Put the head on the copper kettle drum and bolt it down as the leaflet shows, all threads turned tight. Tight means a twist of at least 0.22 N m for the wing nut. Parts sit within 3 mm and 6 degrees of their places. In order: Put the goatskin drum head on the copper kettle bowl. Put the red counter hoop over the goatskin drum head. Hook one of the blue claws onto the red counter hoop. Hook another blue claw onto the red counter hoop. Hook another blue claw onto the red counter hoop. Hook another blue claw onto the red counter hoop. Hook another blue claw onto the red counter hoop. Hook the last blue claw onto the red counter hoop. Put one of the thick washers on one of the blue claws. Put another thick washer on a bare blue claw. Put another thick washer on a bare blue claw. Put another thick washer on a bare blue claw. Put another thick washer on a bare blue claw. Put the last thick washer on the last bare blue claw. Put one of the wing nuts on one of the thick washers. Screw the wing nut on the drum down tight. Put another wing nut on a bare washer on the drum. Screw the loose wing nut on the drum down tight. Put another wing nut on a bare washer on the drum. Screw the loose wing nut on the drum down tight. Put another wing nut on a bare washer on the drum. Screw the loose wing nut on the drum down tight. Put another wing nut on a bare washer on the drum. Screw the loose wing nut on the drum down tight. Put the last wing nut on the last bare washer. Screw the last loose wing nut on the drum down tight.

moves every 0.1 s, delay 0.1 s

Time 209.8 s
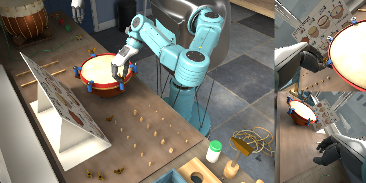C542 R421645563500600500475500403026t515526625i524567626m506567625e470614640 L482654447500600499571501570009t515466624i524443625m507441625e541611404

L500504500
L500503500500502500500
L500502500500516500500
L501501499500532500500t501494499
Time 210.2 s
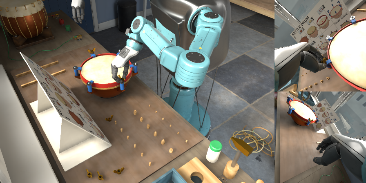C542 R421645563500600500475500403026t515526625i524567626m506567625e470614640 L482655447500600499574501567009t515466624i524443625m507441625e541612404

L501501499500539500500t501494498e544500488
L500501499500540500500t500493498i499504499
L500501500500541500500t500493498
L500500500500538500500i499505499
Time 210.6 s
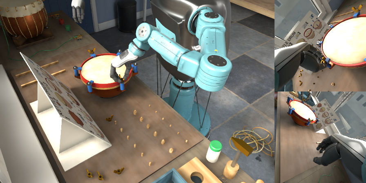C542 R421645563500600500475500403026t515526625i524567626m506567625e470613640 L482655447500600499598500518008t516465624i524442626m507443624e557612400

L500500500500524501500
L500500500500510501500t499493498
Lt499495499i499504499m500501500
hold
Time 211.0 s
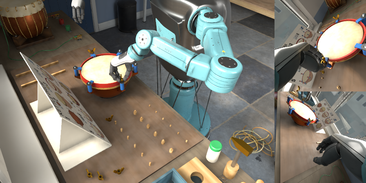C542 R421645563500600500475500403026t515526625i524567626m506567625e470613640 L482655447499600499599501489008t516465624i524442626m507443624e564613399

hold
Lt500497499i500502499
Lt500500499i501500500m500500499
Lt500501500i500499500m500499500
Lt500502500i500498500m500498500
Lt500502500i499497500m500497500
Lt500503500i500497500m500497500
Lt500508500i500491500m500491500
Lt499511500i500488499m500488500
Lm500490501
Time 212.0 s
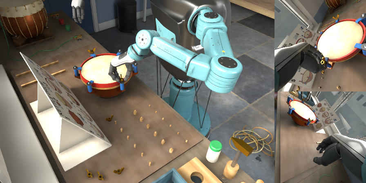C542 R421645563500600500475500403026t515526625i524567626m506567625e470613640 L482655447499600499599501489018t516470624i524437626m507438625e564613399

hold
hold
Lm500499500
L497500501
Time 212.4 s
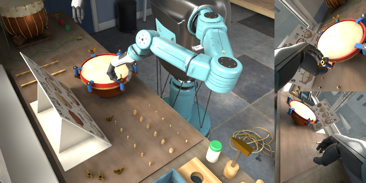C542 R421645563500600500475500403026t515526625i524567626m506567625e470613640 L482655447499600499599501489037t515479624i524427625m507428625e564613399

L492498502501500499500
L491498500
L493498493
L494499489500501500500
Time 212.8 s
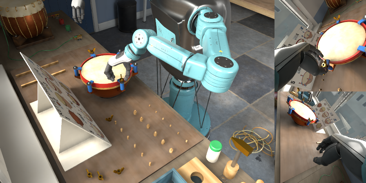C542 R421645563500600500475500403026t515526625i524567626m506567625e470613640 L480655447500600500599500489038t515479624i524427625m507427625e562613399

L491500489
L488501493500501500500
L486500497
L486500501500501500500t499497500
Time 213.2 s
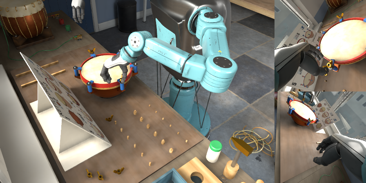C542 R421645563500600500475500403026t515526625i524567626m506567625e470613640 L476655443500600500599500487041t516482625i524427625m507427625e560613399

L487500505500501500500t499495500e486496502
L489500509500501500500
L492500512500501500500t500494499
L496500514500501500500t501494499
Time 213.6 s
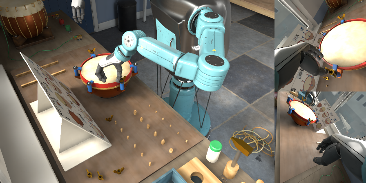C542 R421645563500600500475500403026t515526625i524567626m506567625e470613640 L471655446500600500599500486039t513481625i524427625m507427625e555612400

L501500514500501500500t502495499
L506500514500501500500t503496500
L510501512500501500500t504498500
L512501509500501500500t504500500
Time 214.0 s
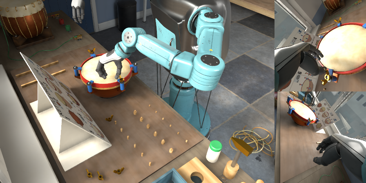C542 R421645563500600500475500403026t515526625i524567626m506567625e470613640 L472655451500600500599500484034t513475624i524427625m507427625e552612401

L514501504500501500500t504502500
L515501500t504504501
L514501496500501500500t503506501
L511501491t502507501
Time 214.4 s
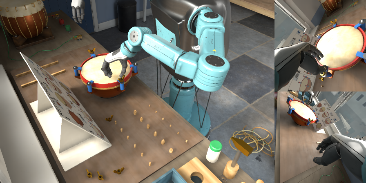C542 R421645563500600500475500403026t515526625i524567626m506567625e470613640 L477655452500600500598500483032t517474624i524427625m507427625e555613400

L508500487500501500500t500506501
L503500486t498506501
L499500486500501500500t497505501
L494500487t496503500
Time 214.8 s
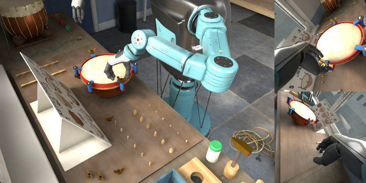C542 R421645563500600500475500403026t515526625i524567626m506567625e470613640 L480655448500600500598500481038t519480625i524427625m507427625e561613399

L491500489500501500500t495502500
L488500492
L486500496500501500500t494499499
L485500501500502500500t495497499
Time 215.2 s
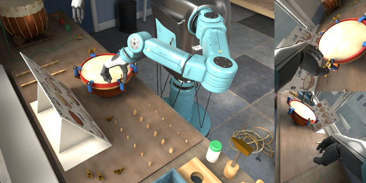C542 R421645563500600500475500403026t515526625i524567626m506567625e470613640 L476655444500600500598500480043t516485625i524427625m507427625e561613399

L486500506t497495499
L489500510t499493499
L493500513500501500500t501492499
L497500514t502492500
